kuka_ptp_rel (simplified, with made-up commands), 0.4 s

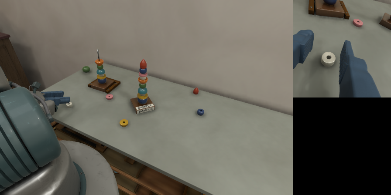R joints -70 64 107 -85 67 -10, 409 373 840, 86 -33 -39, -35 -94 0, 49. Torso joints 232. Base. Camera -17 -240 1352, 73 32 -60, 42 -90 4

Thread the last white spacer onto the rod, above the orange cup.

PTP_REL {A1 1.48, A2 0.87, A3 -0.52, A4 -1.59, A5 -0.26, A6 0.35}
